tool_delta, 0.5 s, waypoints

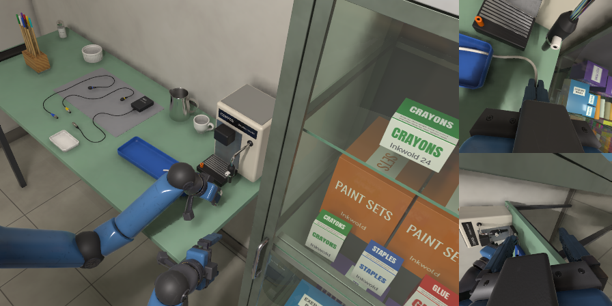R 23 969 581, 42 55 72, -4 80 -60, 94. L 18 987 796, 42 83 37, 83 -18 -53, 6. Camera 1047, 5 70 71, 100 -7 0

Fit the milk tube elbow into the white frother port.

R500500500 L511504489483469435494
